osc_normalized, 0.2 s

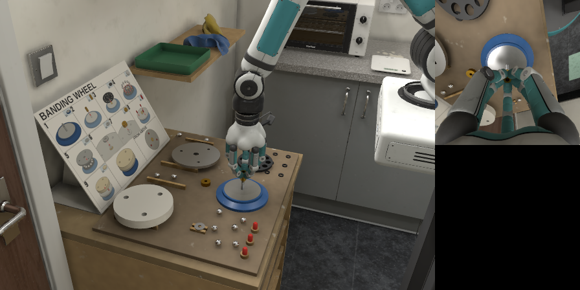R 465 100 945, 0 0 -100, -19 98 0, 10, tips 0 -13 147, 12 -4 146, 8 11 147, -8 11 147, -12 -4 147. Base. Camera 231 990 1562, 28 -81 -51, -94 -34 2

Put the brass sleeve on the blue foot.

[0.001, -0.006, -0.045, 0.000, 0.000, 0.000, 1.00, 0.000, 0.000, 0.000, 0.000, 0.000, 0.000, 0.000, 0.000, 0.000, 0.000, 0.000, 0.000, 0.000, 0.000, 0.000, 0.000, 0.000, 0.000]
